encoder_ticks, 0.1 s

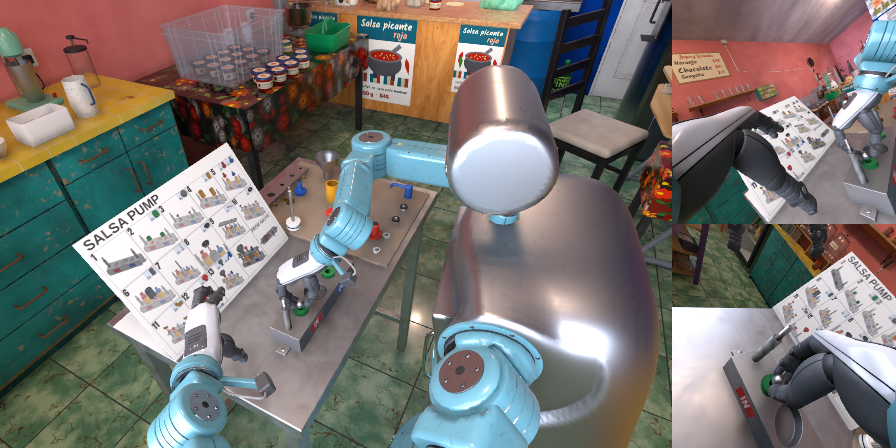R joints 97 15 -89 120 49 -89 85, 441 35 73, 0 0 -100, 95 32 0, 12, tips 15 32 124, 22 60 125, 5 57 125. L joints 62 78 -51 120 127 -28 -25, 488 193 176, 15 -62 -77, -64 53 -56, 96, tips 15 12 123, 21 -106 124, 4 -106 125. Torso joints 225. Base. Camera 153 509 730, 30 -71 -63, -93 -36 -3
3149,2217,1039,3409,2607,1033,3019,12,15,32,124,22,60,125,5,57,125,2759,2936,1472,3412,3487,1728,1762,96,15,12,123,21,-106,124,4,-106,125,225,0,0,2048

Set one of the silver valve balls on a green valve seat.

3144,2219,1035,3408,2600,1037,3019,0,16,39,122,21,55,123,4,55,125,2759,2936,1472,3412,3487,1728,1762,96,15,12,123,21,-106,124,4,-106,125,225,0,0,2048
